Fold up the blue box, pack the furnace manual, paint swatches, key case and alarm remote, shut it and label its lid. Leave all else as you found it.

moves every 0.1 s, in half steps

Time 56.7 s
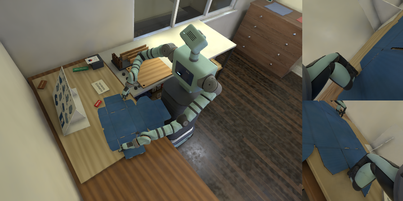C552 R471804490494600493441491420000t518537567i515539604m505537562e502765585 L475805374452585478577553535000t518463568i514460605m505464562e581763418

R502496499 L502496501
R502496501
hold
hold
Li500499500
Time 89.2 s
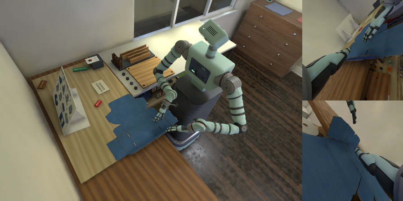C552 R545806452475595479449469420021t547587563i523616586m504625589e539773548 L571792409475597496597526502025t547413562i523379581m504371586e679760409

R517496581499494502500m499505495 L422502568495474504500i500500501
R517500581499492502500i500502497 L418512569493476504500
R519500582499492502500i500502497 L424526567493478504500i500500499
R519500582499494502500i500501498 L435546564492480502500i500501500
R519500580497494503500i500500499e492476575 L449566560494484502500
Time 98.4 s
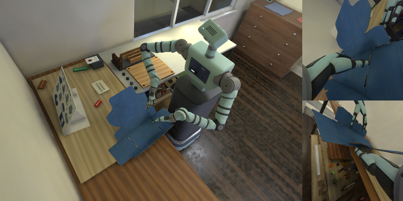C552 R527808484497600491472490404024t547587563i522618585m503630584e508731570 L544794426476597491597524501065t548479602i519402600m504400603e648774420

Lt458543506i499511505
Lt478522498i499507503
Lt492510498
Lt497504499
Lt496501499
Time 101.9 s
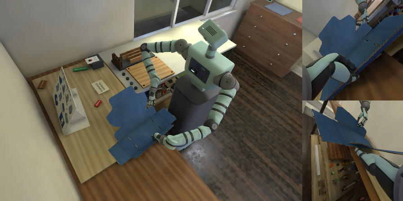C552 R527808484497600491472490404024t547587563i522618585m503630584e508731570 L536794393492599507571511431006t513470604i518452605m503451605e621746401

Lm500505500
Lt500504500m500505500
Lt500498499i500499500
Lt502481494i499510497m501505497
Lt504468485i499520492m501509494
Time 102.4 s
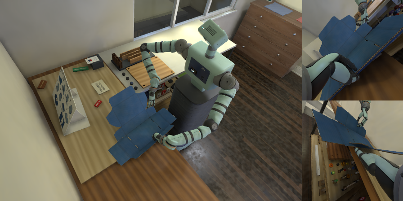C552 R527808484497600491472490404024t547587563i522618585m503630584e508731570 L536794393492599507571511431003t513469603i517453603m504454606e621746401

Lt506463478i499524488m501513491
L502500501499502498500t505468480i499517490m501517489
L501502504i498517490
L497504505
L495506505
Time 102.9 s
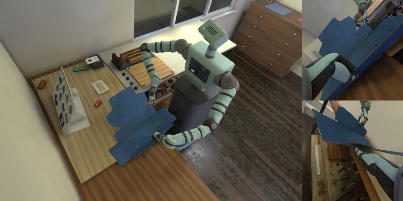C552 R528808484497600491472490404024t547587563i522618585m503630584e508731570 L535793394492599508571511430000t512466603i517457602m503454605e620746401

L497508505t506468480m502516491
L499508502
hold
hold
hold
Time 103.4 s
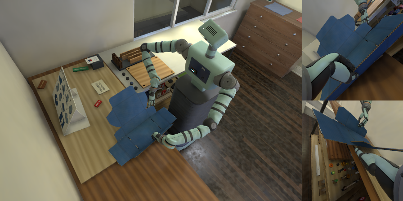C552 R528808484497600491472490404024t547587563i522618585m503630584e508731570 L535793394492599508571511430000t513466603i517457602m503455605e619745402

hold
R525486493500502500500
R549476482500506500500e500514477
R553470473500510500500e500522463
R546468464500514500500e502528456
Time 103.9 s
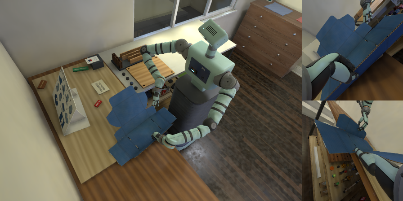C552 R537803479497600491466490406024t547587563i522618585m503630584e509734565 L535793394492599507571511430000t513466603i517457602m503455605e619745402

R537468456500518500500e506532446
R528468451500520500500i501503496e508528440
R518472447498522501500e511528435
R507478444499522502500i501504495m501499501
R494484443501522502500i501504494m501499501
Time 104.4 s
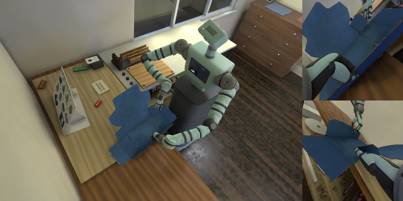C552 R542797465495600491448490415023t547587563i522618584m503628587e511742549 L535794394492599507571511430000t513466603i517457602m503455605e619746402

R482488445500522500500m501500499
R467498449498522501500i501501498m502501499
R462504463499516502500i500500499m502502497
R498500507501498502500i500499500m501503496e497494503
R536494552500478500500i500499500m501503496e488486539
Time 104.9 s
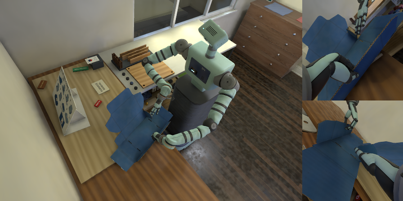C552 R538797459493599492440490420022t547587563i522617586m504627587e513744541 L535794394492599508571511430000t514466603i517456602m503457604e619746402

R542502575500470500500i500503496m500504495e486486562
R538512581500470500500m500502498e489488570 Lt503468480m501513492
R546518574499476498500m499500500e497502557
R562518557499486498500e512524534
R574514519502500499500
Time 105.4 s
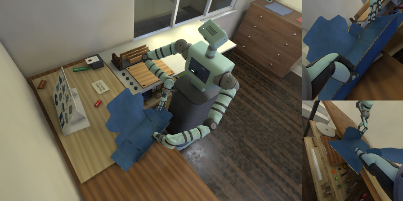C552 R552800477495599490457489410024t547587563i522618585m504629585e512745556 L535793394492599507571511430000t513466603i517456602m504457604e619746401

R581508479502514499500m500500501
R581504454500524500500i500499500
R575500443500528500500i500502497e591588424
R573500442500528500500e601576425
R572500440500528500500e611566431
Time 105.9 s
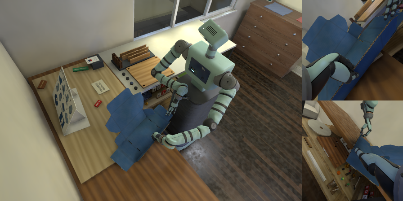C552 R573802463494600493437490423023t547587563i522617585m504629586e534768539 L535794394492599507571511430000t513466603i517456602m504457604e619745402

R572500440499526502500e616550434
R572502440499526502500e613532437
R569504437498522501500e592506428
R560504433498516501500e557478415
R536506428e518452410
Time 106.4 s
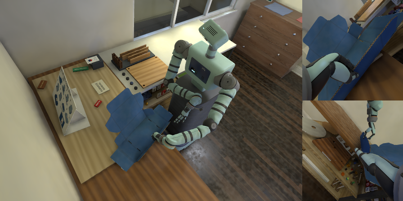C552 R592803445491599494423490437023t547587563i522618585m504629586e561774519 L535794394492599507571511430000t513466603i517456602m504457604e619745402

R504506428498502499500e492446421
R466500454e468460459
R438492486499496498500e443476496
R427482523499488498500e418486527
R426476548498480501500e404484548
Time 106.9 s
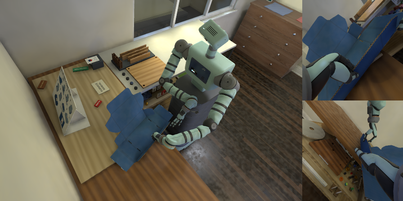C552 R579802440492599493427490433023t547587563i522618585m504629586e551765511 L535794394492599508571511430000t513466603i517456602m504457604e619746402

R421476543500476500500e397468548
R415478522502474499500m500501499e397446540
R412486496500472500500m499501499e408434526
R413492473500470500500m498501499e425430515
R427500456500470500500m498501498e448436500
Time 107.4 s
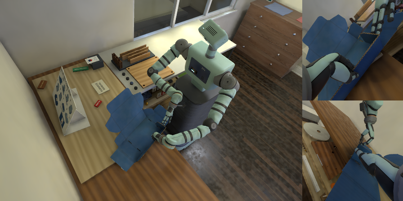C552 R557799440494599492448490415023t547587563i522618585m504628587e525751520 L535793394492599507571511430000t513466603i517456602m504457604e619746402

R450502454499474498500
R496498493499496498500 Lt502468481
R541494534500520500500i501503496m500503496
R568496547500532500500i502503495m501503497
R581500544500532500500i501503496m501502497e566566492
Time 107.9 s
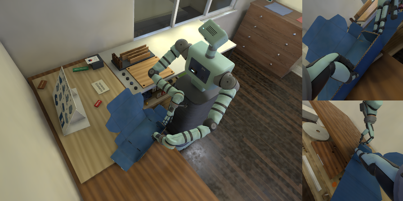C552 R564799443494600492440490421024t547587563i522618584m504629586e527753520 L535794394492599507571511430000t513466603i517456602m504457604e619746402

R586504540501526502500m500500499e574566491
R591508541501520502500i500499500m500500499e583568499
R591510543500516500500e588566508
R581508544500512500500i500502497m500501500e583556516
R550504529e551534512
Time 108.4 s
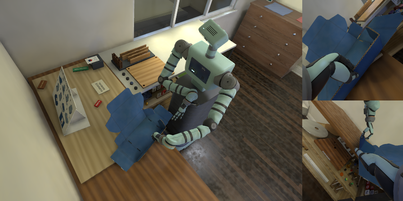C552 R585801453493600493429490431023t547587563i522616587m504629585e549771522 L535794394492599507571511430000t513466603i517456602m504457604e619745402

R518500512501502502500e518510503
R501498502m500500499e504500499 L499506504
hold
Rm500501498
Rm500501498
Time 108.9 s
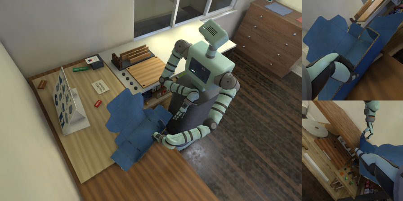C552 R587801454492599493428490431023t547587563i522618585m504628587e552772522 L535794394492599507571511430000t513466603i517456602m504457604e619745402

L499502504
L499498504
L501496504
Rm500502497 L501494502
L501496502
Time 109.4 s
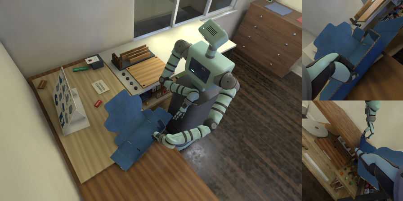C552 R587801454492599493428490431022t547587563i522618585m504627589e552772522 L535792395492599507571511430000t513466603i517456602m504456605e619745401

hold
Lt501469481i499518490
hold
R496496507499500498500
R466484528506496492500
R436470552510492485500e431490551 Li498517491
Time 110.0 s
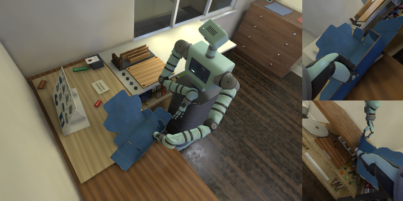C552 R584800457495600495429493430022t547587563i522618585m504627589e549772525 L535792394492599508571511430000t513466603i518456603m504456605e619745401

R424464561512492482500e418480563
R421464564514490484500e421470566
R421470564516490483500e423460572
R421478564515490481500e425452580 Li498518490
R418488563515492481500
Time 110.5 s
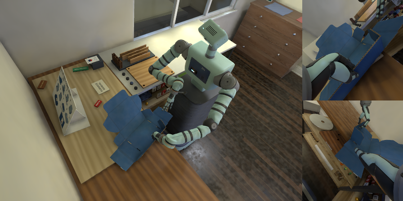C552 R565793472510599506435512425022t547587563i522618585m504626589e527763545 L535792395492599507571511430000t513466603i518456603m504456605e619745401

R419502565516492483500
R421514564515490481500
R427526558513490482500
R451552541509494489500 L501498502500500500500
R479572521507498494500
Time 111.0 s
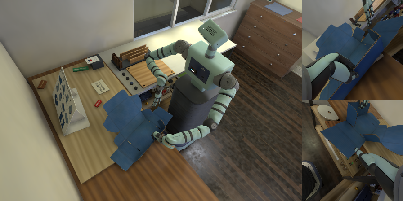C552 R545797489526594521446532422022t547587563i522618585m504626589e519753569 L535792395492599507571511430000t513466603i518456603m504456605e619745401

R502550499503498497500 L502500501
R518514489500500500500
R523498492500504500500 L501500502
R522498496500506500500 L499500504500502500500
R527498499500508500500 L498500507500504500500
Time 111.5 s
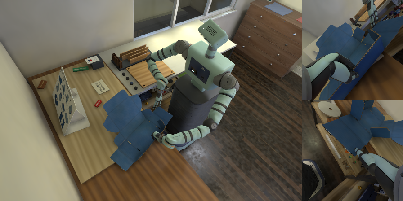C552 R547806488528593523445535424022t547587563i522618585m504626589e522757567 L535792395492599508571511430000t513466603i518456603m504457605e619745401

R533498499498510501500 L496500507500506500500
R537498500498512501500i501503496 L494500508500508500500
R537496498500514500500 L494500510498508499500
R539496497500514500500i501503496 L494500510498508499500
R541498497500514500500i502503495 L494500510500508500500
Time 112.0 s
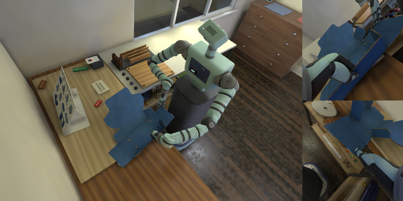C552 R557806488531593518436535431023t547587563i521619584m504626589e527763564 L533792396493599508566510426000t513466603i518456603m504457605e615744403

R536498496500514500500i502503495 L494500510500506500500
R534498495500512500500 L494502510500506500500
R529498494500510500500i502502495 L494502510500506500500
R524496495500508500500 L496502509500506500500
R518496497500506500500 L498502507
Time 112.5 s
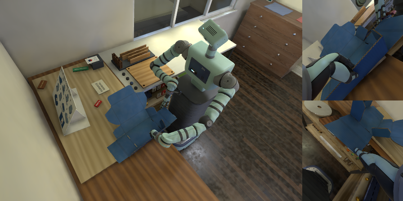C552 R565806486533593515429535439023t547587563i521620581m504626589e532768559 L531792398493599509562511422000t512466603i518456603m504457605e611742404

R512496499i503501497 L500502506
R498490509500502500500i502501497 L501502504499502498500
R488482518i502501499
R490486515i500500501
Ri499499503
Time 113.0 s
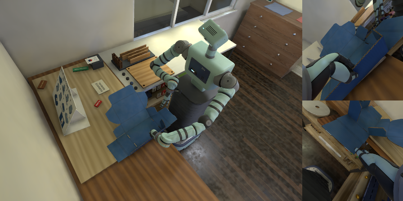C552 R565803488533593514427535440024t547587563i524622578m504626589e532768561 L531792398494599508561511421000t512466603i518456603m504456605e610742405

Ri499499503 L501502504
Ri499498503 Lt503470482i498518489m501512492
R502500499i499499502
R506508492i500500501
R513512486 L501502504
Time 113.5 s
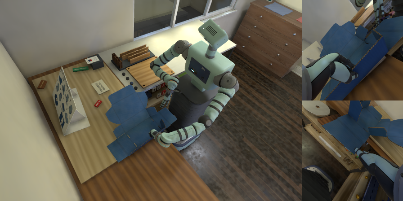C552 R565804488533593514427535441023t547587563i522620581m504627589e532768560 L531792398494599508561510421000t512466603i518456603m502457604e610742405

R511508487 L498502509
R506502492 L495502512
R505498496i501501499 L494502514
R505496496500498500500 L494504516
L497508511
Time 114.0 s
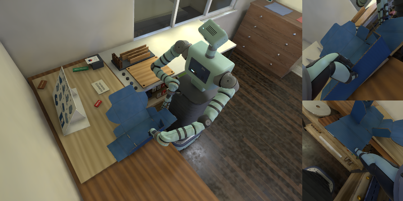C552 R567806485533593514428535441024t547587563i520621581m504627589e534770558 L529792401494599508561510421000t511465602i518456603m501457604e610742406

L502512506
Ri504500499 L503516503i499519488m503512493
R499496502 L503520503500500500500
R491490511i505501497 Lt507469479i499518489m503511493
R483484519i504501498
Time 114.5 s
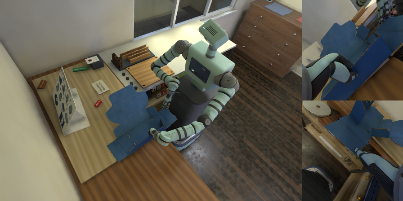C552 R567805486533593514428535440024t547587563i523620581m504627589e533769559 L529792401493599508561511422000t511464602i517455603m502456605e609742406

R486486516i501500500
Ri498499501
hold
Ri498500501
Ri499500501
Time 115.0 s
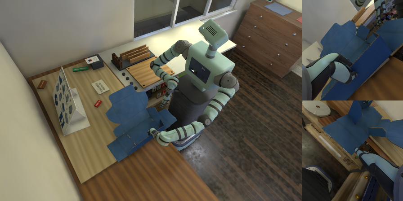C552 R565803488533593515428535440024t547587563i523620581m504627589e532768561 L529792401493599508561511422000t512463601i517455603m501455604e609742406

hold
R498498501
hold
R498498501
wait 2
R491456507500496508500 L507512494499494498500
R482418509499488517500 L511508487499488498500
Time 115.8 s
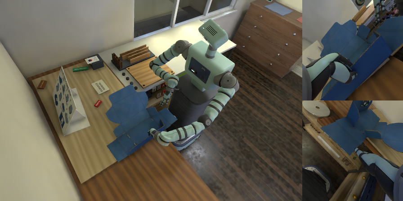C552 R563797490528595515428531438023t547587563i522620582m504627588e530767560 L529792400493599508563511423000t512463601i517455603m501455604e610743406

R480434504497476532500 L513510482t506471481
R484466494497466547500 L513510482
R485486490498462551500 L514512484
R485496490498462552500e485484475 L514514484t506469480i499518491
R485500492496464553500e478474473
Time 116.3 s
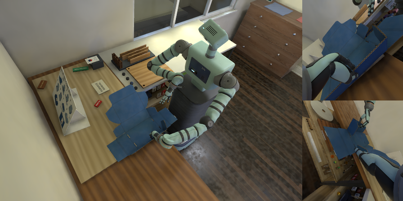C552 R557791488479597513445499416023t547587563i522620582m504627588e525762553 L533793396492599508565511425000t512466603i517457602m501454604e613743404

R485502492496462551500i500500499 L503510497t506467478i499515492
R485506492496462551500
R485508492498464551500
R483508490498464551500i500501500e471456458
R483510490495462549500i500500501
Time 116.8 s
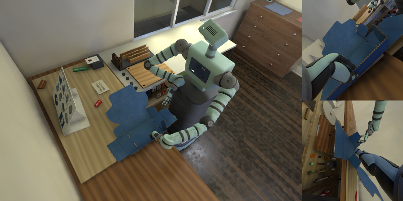C552 R551792485434575493485477404024t547587563i522621581m504627588e518752543 L533793396492599509565512425000t513466603i518457602m501454604e613743404

R483510492495462549500i500500501
R482510495498462551500
R481510493498464551500e492464450
R479512491498464551500e496470457
R479512491496464551500e496480478
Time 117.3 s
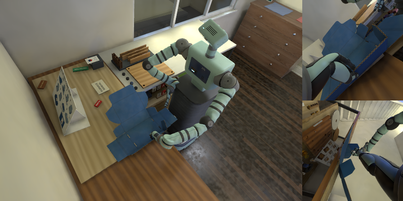C552 R545794481414534462532478408024t547587563i522621582m504627588e515742531 L533793396492599509565512425000t513466603i518457602m501454604e613743404

R477510494496464551500e496486493
R477510494498464551500e493486496
R475512493498462551500e493486498 Lt506466477m503513494
R475512493498462551500e494486500
R477508492497466547500e494486502
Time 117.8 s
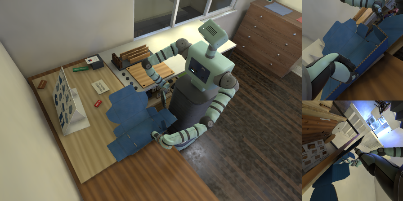C552 R539796478427491432568500427024t547587563i522621582m504627588e513738530 L532793396492599509565512425000t514466603i518456602m507454605e613743404

R486504496497480528500e496492501
R496500499500494508500e498496501 Li498514493m497514493
hold
R500498500500500500500
R500498500
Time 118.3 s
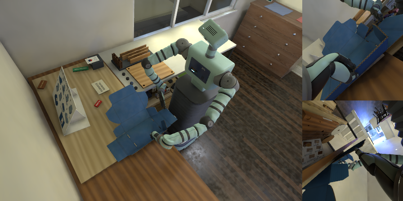C552 R538797478433485428573505431024t547587563i522621582m504627588e513737531 L532793396492599509565512425000t513466603i519456603m503454605e613743404

Ri500501498m500500499
Rt509494503i500497503m500499500
Rt519472517i498488512m500491507
Rt512447532i496478517m500480512
Rt484428538i496476516m500470512
Rt452426526i497481511 Lt506465476m501513493
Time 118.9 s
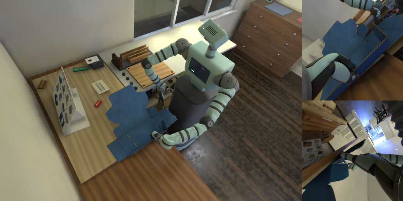C552 R538797478433485428572505431041t564553585i519604597m504611601e513737531 L532793396492599509565512425000t513466603i519456603m503454605e613743404

Rt454450511i499489505m500487502
Rt470472499m500494500
Rt489489497 Li497514493m498514492
Rt495495498
R501504502500502500500t497500500i500498501m500497500
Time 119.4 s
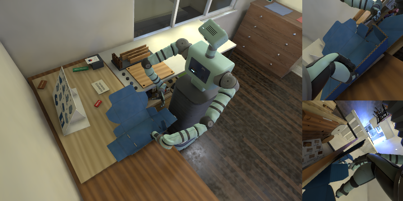C552 R538797478433485428572505431080t515491604i518589604m504590605e513737531 L532793396492599509565511425000t513466602i518456603m505454605e613743404

R498538507500508500500e510542528
R498570509500514500500e525574551 Lm502513493
R510574493e536576538
R527562470502500499500e539562514
R539536447502488499500e531540493
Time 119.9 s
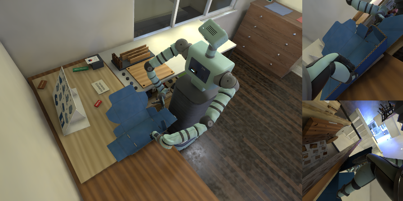C552 R539811477428484433568505426080t513491604i518587605m504588605e520754538 L533793396493599509565511425000t512466602i517456603m501454605e613743404

R549512432502480499500e521516471
R551500425502476499500e518506460
R549492430501476498500e514498461
R537468462500486492500e496486478
R521442494496496485500e479474500
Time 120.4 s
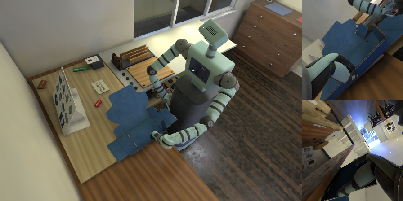C552 R553811460440486421579503439080t513491604i518587605m504588605e524755531 L533793396492599509564512424000t512466602i517456603m501454605e613743404

R507430502495502481500e471468508
R499428498496506480500e472466510
R491430490500510479500e474466510
R480434481500512479500m499500500e477466507
R474446476500514479500m498500501 L497506505
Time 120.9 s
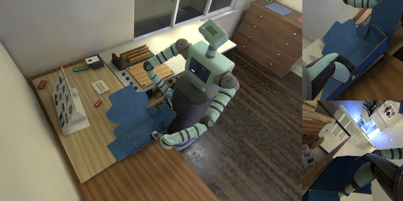C552 R551793458433498426574488434080t513491604i518587605m505588605e516745533 L533793396492599509565511424000t512466602i517456603m501454605e613743404

R471456473500514479500 L491502511t507465475i500513494
R467466470499512484500 L487502514
R462476469498512486500 L486502516
R460486468499512488500e497490490 L486504516i502514493m503512494
R464490469499512490500m500499500e499492488 L489506512
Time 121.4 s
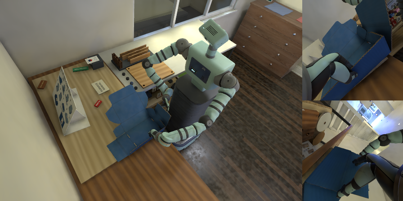C552 R542785450425509434563477426080t513491604i518587605m503589606e514741533 L530792399493599508565511425000t512464601i515455603m500454605e611743405

R478494481500508494500 L493508506t508468477i501516492
hold
hold
Rm501498500
R499500502500498500500
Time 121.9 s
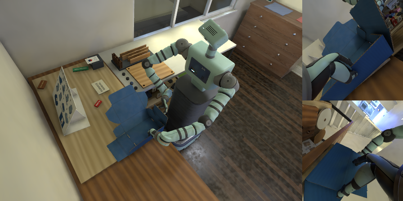C552 R539785447424511436560475424080t513491604i518587605m503588605e514741532 L529792400493599508565511425000t513463601i519454604m500454605e611743405

R491512513496490501500
R482522526492482502500 L502512501t506469478i497516492m504513492
R480526531490476503500m500499500
R478528531491476505500 L502514501
R476526526491476505500 L502516499
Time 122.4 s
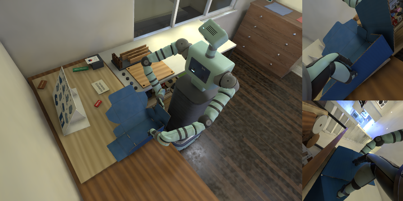C552 R535791454437503423574472439080t513491604i518587605m504587605e512739537 L529793400493599508565511425000t513463601i518454604m500454605e611743406

R477524521493476504500e495492504 L502516499t505471482i498520489
R476524519495476505500
R475520515493476506500
R477514507493472506500
R479510500491466507500
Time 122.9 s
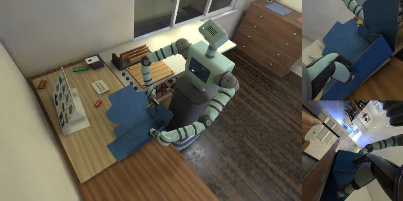C552 R529797458459494409589473462080t513491604i518587605m504588605e511738538 L529792400493599508565511425000t512463601i517454603m501454605e610743406

R480506495491466507500
R484502494494468508500
R493488490500476508500
R503476482508486506500e489468491
R508470477501496498500
